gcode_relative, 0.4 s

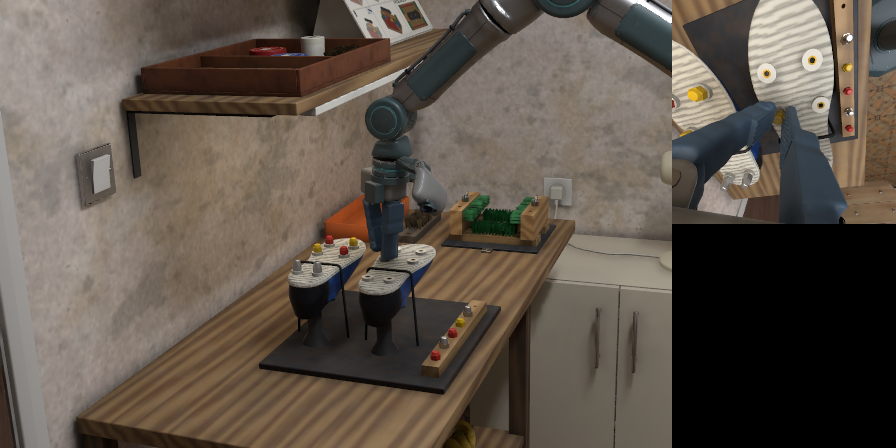R 668 -156 988, 6 1 -100, -69 72 -3, 12. Camera 476 1542 1557, 16 -94 -29, -99 -15 -5

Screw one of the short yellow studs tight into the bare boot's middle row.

G91 G1 X5.2 Y1.9 Z0.3 A5.3 B1.3 C-50.6 S8.9
